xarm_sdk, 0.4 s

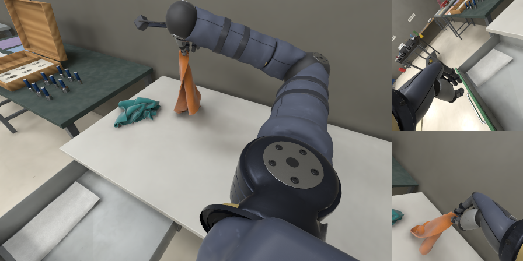R 463 -591 1184, 23 -38 -90, 42 -79 44, 0, tips 18 37 124, 22 51 126, 8 49 125, -13 47 122, -28 49 109. L 531 122 962, 9 -1 -100, -99 13 -9, 13, tips 15 -33 124, 21 -60 125, 4 -61 125, -12 -61 122, -28 -63 109. Base. Head -58 44. Camera 94 -70 1421, 38 -61 -70, -85 -53 0
right.set_servo_cartesian([463.5, -591.1, 1183.5, 153.8, -1.2, 28.4])
right.set_gripper_position(0)
right.move_thumb(18.1, 37.1, 124.3)
right.move_index(21.7, 50.8, 125.8)
right.move_middle(7.9, 48.7, 125.2)
right.move_ring(-12.7, 46.7, 122.0)
right.move_little(-27.9, 49.0, 109.4)
left.set_servo_cartesian([531.4, 122.0, 961.7, -174.9, -0.1, -97.5])
left.set_gripper_position(114)
left.move_thumb(15.3, -32.7, 124.0)
left.move_index(21.1, -60.5, 125.5)
left.move_middle(4.0, -60.6, 125.3)
left.move_ring(-12.1, -61.4, 121.9)
left.move_little(-27.8, -63.1, 108.7)
base.move(0.0, 0.0, 0.0)
head.move(-57.9, 44.1)

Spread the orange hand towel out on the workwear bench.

right.set_servo_cartesian([474.1, -531.9, 1247.1, 147.6, -1.0, 39.8])
right.move_thumb(20.5, 75.2, 103.7)
right.move_index(18.1, 26.6, 113.7)
right.move_middle(4.7, 38.3, 118.6)
right.move_ring(-12.7, 47.2, 121.9)
right.move_little(-27.8, 49.8, 109.4)
left.set_servo_cartesian([531.4, 122.2, 961.7, -174.9, -0.1, -97.5])
left.set_gripper_position(115)
left.move_thumb(15.2, -32.7, 123.9)
left.move_index(21.0, -60.6, 125.5)
left.move_middle(4.1, -60.5, 124.8)
left.move_ring(-12.2, -61.3, 121.9)
left.move_little(-27.8, -63.6, 108.8)
head.move(-57.8, 44.1)
